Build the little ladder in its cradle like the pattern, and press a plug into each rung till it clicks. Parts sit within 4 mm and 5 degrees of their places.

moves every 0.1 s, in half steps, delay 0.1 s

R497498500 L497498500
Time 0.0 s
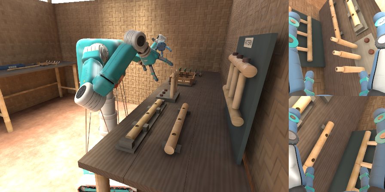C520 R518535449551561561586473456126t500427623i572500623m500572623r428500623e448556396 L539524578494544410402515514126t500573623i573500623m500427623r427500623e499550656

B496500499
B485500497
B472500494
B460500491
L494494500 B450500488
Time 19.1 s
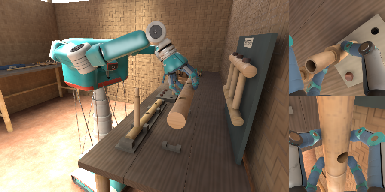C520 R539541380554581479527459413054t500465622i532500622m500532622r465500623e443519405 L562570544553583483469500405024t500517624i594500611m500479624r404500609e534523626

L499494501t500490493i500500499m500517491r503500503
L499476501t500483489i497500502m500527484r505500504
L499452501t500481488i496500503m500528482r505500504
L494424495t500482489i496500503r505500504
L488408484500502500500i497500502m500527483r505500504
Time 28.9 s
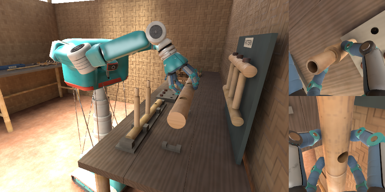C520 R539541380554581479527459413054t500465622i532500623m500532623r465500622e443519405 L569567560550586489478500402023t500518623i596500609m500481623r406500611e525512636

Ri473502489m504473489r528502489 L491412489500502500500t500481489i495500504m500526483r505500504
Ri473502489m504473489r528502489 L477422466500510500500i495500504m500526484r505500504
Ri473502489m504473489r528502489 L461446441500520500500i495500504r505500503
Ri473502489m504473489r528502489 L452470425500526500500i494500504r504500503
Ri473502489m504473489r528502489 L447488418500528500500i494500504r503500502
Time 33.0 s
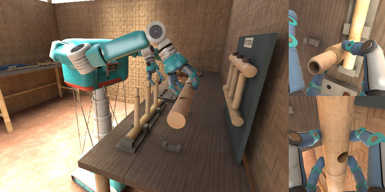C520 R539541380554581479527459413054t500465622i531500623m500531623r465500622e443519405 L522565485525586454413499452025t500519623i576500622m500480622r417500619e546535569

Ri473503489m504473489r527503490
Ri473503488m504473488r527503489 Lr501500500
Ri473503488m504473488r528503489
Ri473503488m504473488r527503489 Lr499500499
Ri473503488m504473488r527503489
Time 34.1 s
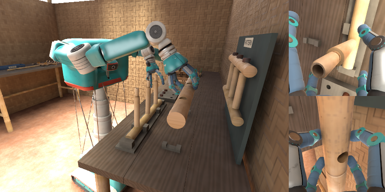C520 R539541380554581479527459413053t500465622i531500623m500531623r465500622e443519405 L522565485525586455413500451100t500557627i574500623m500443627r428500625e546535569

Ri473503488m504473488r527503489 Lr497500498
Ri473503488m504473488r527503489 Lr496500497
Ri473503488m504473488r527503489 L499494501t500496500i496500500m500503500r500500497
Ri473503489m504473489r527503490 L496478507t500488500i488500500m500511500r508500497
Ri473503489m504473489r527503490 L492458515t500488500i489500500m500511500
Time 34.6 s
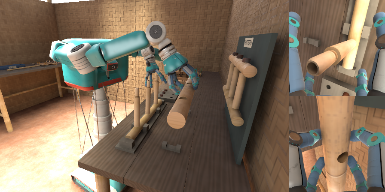C520 R539541380554581479527459413053t500465622i531500623m500531623r465500622e443519405 L522565485525586455413500451126t500571623i572500623m500429623r431500626e546535569

Ri473503488m504473488r527503489 L492436527t500490499i490500499m500510499r505500497
Ri473503488m504473488r527503489 L492424539500498500500t500494499i490500499m500510499r508500498
Ri473503488m504473488r527503489 L501444547502486504500t500495500i489500500m500511500r511500500
Ri473503489m504473489r527503490 L512476553504474511500t500495500i488500500m500512500r512500500
Ri473503489m504473489r527503490 L521496558505468512500t500494500i488500500m500512500r513500500
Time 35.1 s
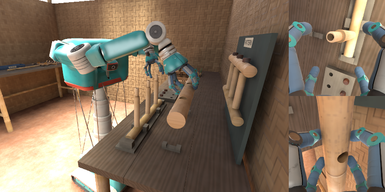C520 R539541380554581479527459413053t500465622i531500623m500531623r465500622e443519405 L521550493526586456415499448096t500556623i554500623m500447623r446500623e548526572

Ri473503488m504473488r527503489 L525504562505466512500t500493500i488500500m500512500r512500500
Ri473503488m504473488r527503489 L524506564505468512500t500492500i488500500m500512500r512500500
Ri473503488m504473488r527503489 L525506562505468512500t500492500i488500500m500512500r512500500
Ri473503489m504473489r527503490 L524508561505466512500t500492500i495500500m500505500r507500500
R496496504i473503489m504473489r527503490 L523510558505466512500t500488500i495500500m500505500r505500500
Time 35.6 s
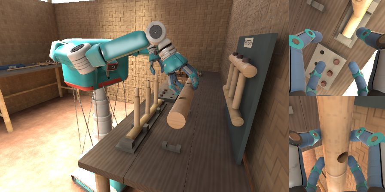C520 R539541380554581479527459413053t500465622i531500623m500531623r465500622e443519405 L528552510526591468435492424068t500545623i536500623m500464623r463500623e548526586

R490494520i473503488m504473488r527503489 L522514554505466512500t500488500i496500500m500504500r504500500
R480494541i473503488m504473488r527503489 L519520548505468512500t500498500i494500499m500506499r506500499
R469494566i473503488m504473488r527503489 L515524543505468512500t500493497i484500495m500516495r516500495
R461496586500500503500i473503488m504473488r527503489 L515526540504468514500t500496499i496500499m500505499r504500499
R458494596i473503488m504473488r527503489 L515530537505468512500t500488497i489500496m500512496r511500496
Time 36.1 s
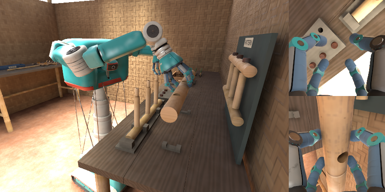C520 R536541388554581479527459413053t500465622i531500623m500531623r465500622e439522402 L534557524523595480464489407046t500533623i527500622m500474622r474500622e546527600

R456492600i473503488m504473488r527503489 L512536535505466512500t500501501i504500502m500495502r496500502
R456494600501498501500i473503488m504473488r527503489e494516498 L509542526505466512500t500503502i508500503m500491503r492500503
R456496600500498503500i473503488m504473488r527503489 L507544522505468512500m500490503r490500503
R456496600500500503500i473503488m504473488r527503489 L507548519505468512500t500501501
R456496600i473503488m504473488r527503489 L505552515505468512500i502500500
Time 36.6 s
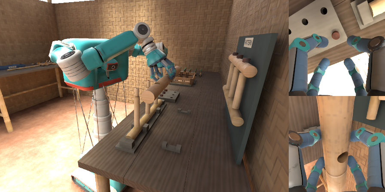C520 R524540415553582479528459413053t500465622i531500623m500531623r465500622e435525400 L537568533515598490495491401045t500530623i528500623m500472623r472500623e543531607

R455498599501500501500i473503488m504473488r527503489 L502556510505468512500r499500500
R455502599i473503489m504473489r527503490e518486510 L500560506504468511500
R459508595i473503489m504473489r527503490e518470510 L500560503504468511500
R461510586i473503488m504473488r527503489e515460508 L499556501504472511500
R468508563i473503488m504473488r527503489e510462506 L497542500503480508500
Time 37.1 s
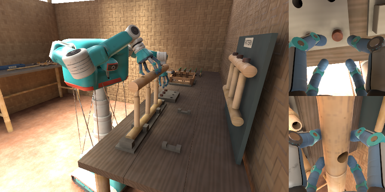C520 R512542442552582479528460413053t500465622i531500623m500531623r465500622e439523402 L538585535505600498527497404047t500530623i530500623m500470623r470500623e541540608

R478506540i473503488m504473488r527503489e510478509 L499526501502486504500
R490500520i473503488m504473488r527503489 L499510499
R496498507i473503489m504473489r527503490 L497502500500498500500
Ri473503489m504473489r527503490
Ri473503488m504473488r527503489
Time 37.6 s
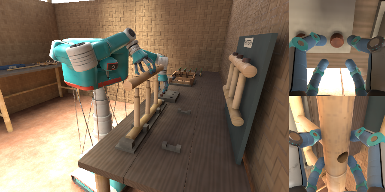C520 R507544452552583479528460413053t500465622i531500623m500531623r465500622e441517404 L538592535500600500538499408047t500530623i530500623m500470623r470500623e540544607

R497496500i473503488m504473488r527503490
R496502499i473503489m504473489r527503490
R497508497i473503489m504473489r527503490
R499510499i473503488m504473488r527503490
R497512500t500519493i473503488m504473488r527503490
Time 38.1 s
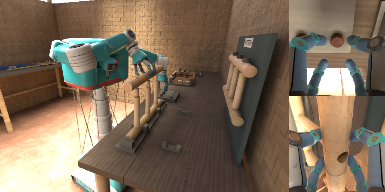C520 R507545451552583479528460413053t500465622i531500623m500531623r465500622e441518403 L538592535500600500538500408047t500530623i530500623m500470623r470500623e540544607

R496514502i473503488m504473488r527503490
R499512501i473503488m504473488r527503490
R499504501i473503488m504473488r527503490
R499498501i473503488m504473488r527503490
Ri473503488m504473488r527503490
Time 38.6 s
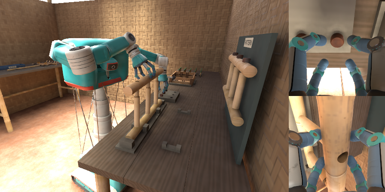C520 R507549451552583479529460413054t500465622i531500623m500531623r465500622e440521403 L538592535500600500538500408047t500530623i530500623m500470623r470500623e540544607

Ri473503488m504473488r527503490
R499498501i473503488m504473488r527503490
R499508501i473503488m504473488r527503490
R497518500i473503488m504473488r527503490
R497524500i473503488m504473488r527503490
R497526500i473503488m504473488r527503490
R497522503i473503489m504473489r527503490
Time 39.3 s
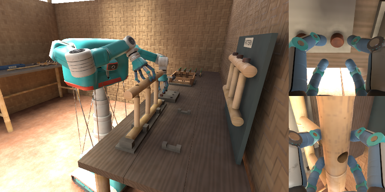C520 R507554451552583479529460413054t500465622i531500623m500531623r465500622e440523403 L538592535500600500538500408047t500530623i530500623m500470623r470500623e540544607

R499514501i473503489m504473489r527503490
Ri473503488m504473488r527503490
Ri473503488m504473488r527503490
Ri473503489m504473489r527503490
Ri473503489m504473489r527503490
R499498501t500515495i479502492m503479492r521502493 L499500501t500495500i496500500m500505500r504500500
Rt500505499i492501498m501493498r507501499 L499514501i495500500r505500500
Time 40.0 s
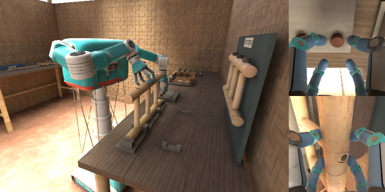C520 R507557451552583479529460413054t500465622i531500623m500531623r465500622e440525403 L538592535500600500538500408046t500530623i530500623m500470623r470500623e540544607

Rt500499500i501500500m500501500r499500500 L497530500t500494500i495500500m500506500r505500500
Rt500498500i502500500m500502500r498500500 L499538499t500495500i495500500m500506500r505500500
Rt500497500i503500500m500502500r497500500 L499538499t500495500i495500500m500506500r505500500
Rt500496500i503500500m500503500r497500500 L497528500t500495500i495500500m500506500r505500500
Rt500488500i516500500m500516500r488500500 L499516501500498500500t500495500i495500500m500506500r505500500
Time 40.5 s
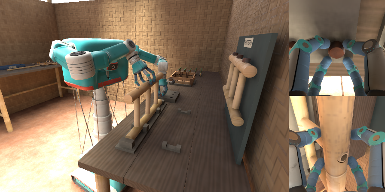C520 R507557451552583479529460413061t500461622i535500623m500535623r461500623e440525403 L538601535500600500538500408029t500521623i522500623m500479623r477500623e538548607

Rt500481500i523500499m500525499r480500500 Lt500495500i495500500m500506500r505500500
R499496501t500486501i518500500m500519500r485500501 Lt500494500i495500500m500501500r505500500
R490482505t500493500m500510500r492500500 Lt500500499i500500499r505500500
R479462508t500499500m500502500 Li500500499r506500500
R467438513 Lt500483491i477500487m500524487r521500487
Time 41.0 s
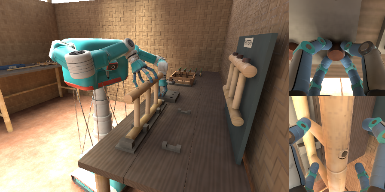C520 R505555452552583479529460413101t500443623i556500623m500557623r444500623e440524403 L538601535501600500539500408025t500518624i520500624m500480624r483500624e538548607

R457422510e491436492 L499504501t500469479i459500468m500540468r537500469
R451434480e460436473 L500486503t500463468i452500450m500546450r544500450
R446456444 L500462503m500545451r543500451
R446476420 L503428500499500499500i454500451m500545452r543500452
R448492411 L506406500494500498500
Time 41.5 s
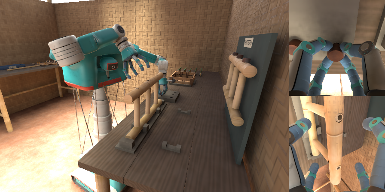C520 R493540445552583479528460413100t500444623i557500623m500557623r443500623e431512397 L538597535500600500539500408019t500515622i518500622m500483622r486500622e539547607

R453496408 L508396497493500496500
R455496406 L508394497493500496500
R452496404e384508480 L510392498493500496500
R452496407e390506488 L510394498493500496500e511434496
R453496408 L510394495493500496500e510426495
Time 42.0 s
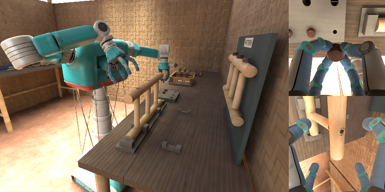C520 R480539419552583479529460413100t500444623i557500623m500557623r443500623e400513387 L540568534504600492539492408019t500515622i518500622m500483622r486500622e542534608

R452494407 L508394491493500496500e508432491
R452494407 L500398479491500495500e507432483
R453494408 L491408462491500495500
R456496411 L479434439491500495500
R460498416 L468462418491500495500
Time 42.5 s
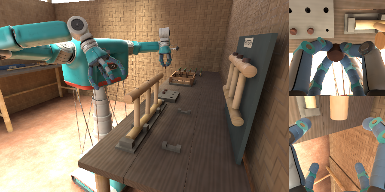C520 R467539393552583479529460413100t500444623i557500623m500557623r443500623e371507390 L540542527508598485538483409019t500515622i518500622m500483622r486500622e545515604

R471496437 L459480408491500495500
R479496460 L456494405493500496500
R489496482e495494506 L456502408503500500500e500458406
R496498496e496500504 L458506409513500506500e494444398
L462506413520500510500e482456393
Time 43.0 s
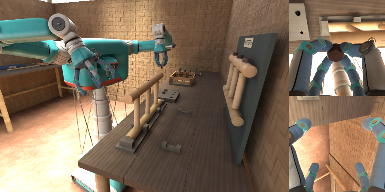C520 R462539381552583480529461413100t500444623i557500623m500557623r443500623e362502395 L529539501510598483538480410019t500515622i518500622m500483622r486500622e548510578

L464508420523500513500e475468395
L474506442519500512500e477484421
L482504463512500508500e481490446
L492502482506500502500e490490478
hold
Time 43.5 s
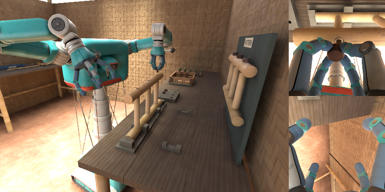C520 R461539381552583480529461413100t500444623i557500623m500557623r443500623e362502395 L522541485500600500539500408019t500515622i518500622m500483622r486500622e542503553

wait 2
L499496501
hold
L497500500
L497508497
L496514496r543500454
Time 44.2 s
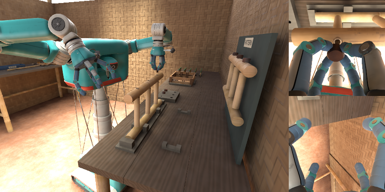C520 R461539381552583480529461413100t500444623i557500623m500557623r443500623e362502395 L522542485500600500539500408019t500515622i518500622m500483622r486500622e542502553

L496514499
L499514501
L499516501
L499512501
hold
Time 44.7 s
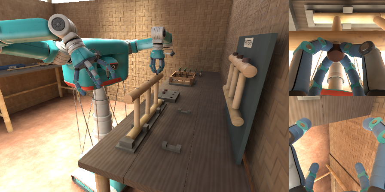C520 R461539381552583480529461413100t500444623i557500623m500557623r443500623e362502395 L522546484500600500539500408019t500515622i518500622m500483622r486500622e542504552

hold
hold
L500518500
L499528501
L499528501
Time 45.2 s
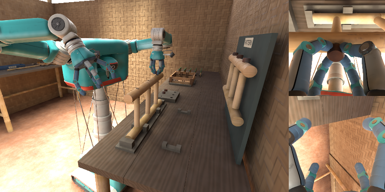C520 R461539381552583480529461413100t500444623i557500623m500557623r443500623e362502395 L522548484501600500539499408019t500515622i518500622m500483622r486500622e542505552

L500530503501500501500i454500452r543500452
L501530501
L501522501
L501512501
L501500501
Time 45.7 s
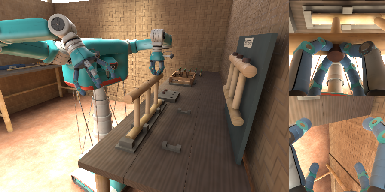C520 R461539381552583479529460413100t500444623i557500623m500557623r443500623e362502395 L521549484501600499539499408019t500515622i518500622m500483622r486500621e543506552

L500500500
L499500501
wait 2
L499498501t500471479i460500467m500539467r537500467
Lt500489494i483500492m500517492r516500492
Lt500501500i500500501m500500501r500500501
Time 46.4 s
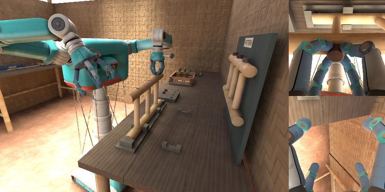C520 R461539381552583480529461413100t500444623i557500623m500557623r443500623e362502395 L522549484500600500539500408019t500515622i518500622m500483622r486500622e543506552

Lt500502500i501500500m500498500r499500500
Lt500502499i502500499m500497499r498500499
L500496500t500503499i503500499m500497499r497500499
L499478501t500512501i511500500m500489500r487500500
L500456506497500500500t500511501r486500500
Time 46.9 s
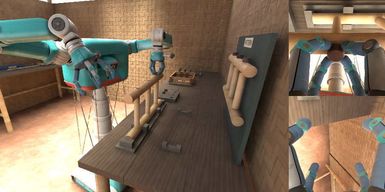C520 R461539381552583480529461413100t500444623i557500623m500557623r443500623e362502395 L522548484500600500539500408028t500520622i522500622m500479622r482500622e543505552

L507446525490500496500i506500501m500493501r490500501
L517450547484500491500i502500500
L526468571477500487500
L532486584471500485500
L535492590469500486500
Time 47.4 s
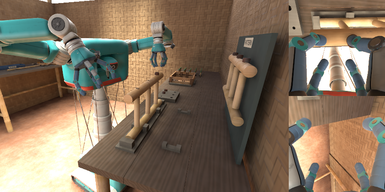C520 R461539381552583480529461413100t500444623i557500623m500557623r443500623e362502395 L526538496508599485538483409047t500530623i530500623m500470623r470500623e545501566

L534494591474500487500
L537496594488500495500
L538498595503500503500
L541502598510500506500
L540506597513500506500
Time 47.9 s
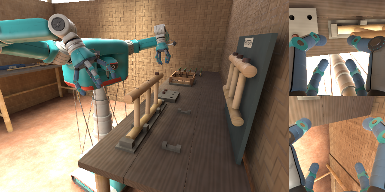C520 R461539381552583480529461413100t500444623i557500623m500557623r443500623e362502395 L537537521513595473537470412047t500530623i530500623m500470623r470500623e544502602

L537522594513500506500
L529544585515500508500
L521568570515500508500
L513586552513500506500
L506596535510500506500e493520517
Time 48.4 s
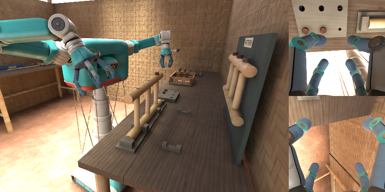C520 R461539381552583480529461413100t500444623i557500623m500557623r443500623e362502395 L545550544507599485538484409047t500530623i530500623m500470623r470500623e534503622

L499600523509500505500e502526504
L494602516510500504500e510534495
L494602513512500505500
L495598512509500505500
L494592510507500504500
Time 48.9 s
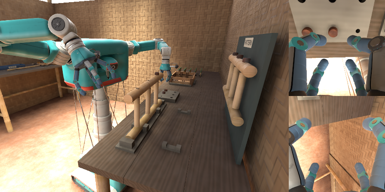C520 R461539381552583480529461413100t500444623i557500623m500557623r443500623e362502395 L545578550501600495539495408047t500530623i530500623m500470623r470500623e535512623

L495568509507500504500
L498542506
L497518503
L499504501
hold
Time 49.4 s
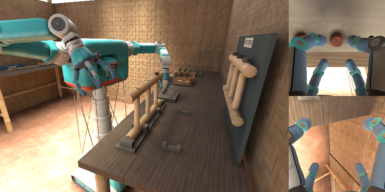C520 R461539381552583480529461413100t500444623i557500623m500557623r443500623e362502395 L544592551499600499539499408047t500530623i530500623m500470623r470500623e537520621

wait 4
L500498500
hold
hold
hold
L500514500501500501500t500496500i495500500m500505500r505500500
L500530500
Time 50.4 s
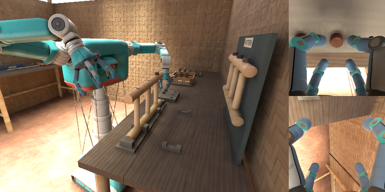C520 R461539381552583480529461413100t500444623i557500623m500557623r443500623e362502395 L545592551499600499539499408046t500530623i530500623m500470623r470500623e537520621

L499540501t500496501m500506500r505500500
L499540501t500496501i495500500m500506500r505500500
L499528501t500496500i495500500m500506500r505500500
L499516501501502499500t500494500i495500500m500506500r505500500
L499508501t500495500i495500500m500506500r505500500
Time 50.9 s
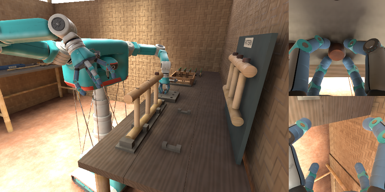C520 R461539381552583480529461413100t500444623i557500623m500557623r443500623e362502395 L545601551499600500539500408031t500523623i523500623m500479623r477500623e538525620

Lt500495500i495500500m500506500r505500500
Lt500494500i495500500m500501500r505500500
Lt500495500i495500500r505500500
Lt500499499i498500499m500503499r502500499
L497506503t500484491i477500486m500526485r523500486
L497488503t500471479i461500467m500541466r540500466
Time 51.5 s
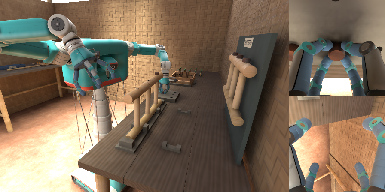C520 R461539381552583480529461413100t500444623i557500623m500557623r443500623e362502395 L545601551500600500538500408024t500518624i518500624m500481624r482500624e538525619

L499462501t500464469i455500451m500545450r545500450
L503426497496500499500m500545451r544500451
L505402494490498496500t500466470i456500453m500544452r544500452
L507392493487498497500
L508392491487500497500
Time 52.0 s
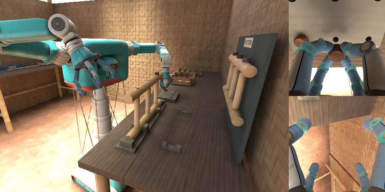C520 R461539381552583480529461413100t500444623i557500623m500557623r443500623e362502395 L545588550501600496539496408019t500516622i516500622m500484622r484500622e536518622

L506390490487500497500e481444518
L505392488487500497500
L503392484487500497500
L500396476487500497500
L493406456486500495500
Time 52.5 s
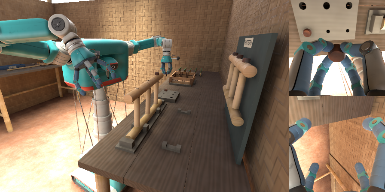C520 R461539381552583480529461413100t500444623i557500623m500557623r443500623e362502395 L547558547504599484538483409019t500516622i516500622m500484622r484500622e532505626

L482418439483500495500
L473440422483500495500
L465458410484500494500
L459478405486500495500e541504424
L457490403486500495500
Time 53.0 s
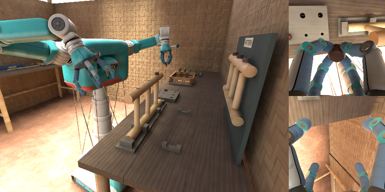C520 R461539381552583479529461413100t500444623i557500623m500557623r443500623e362502395 L541539528509595469537468413019t500516622i516500622m500484622r484500622e538503615

L455496404486500495500
L453498402487500497500
L456500402487500497500
L457498403487500497500
L456498405496500499500
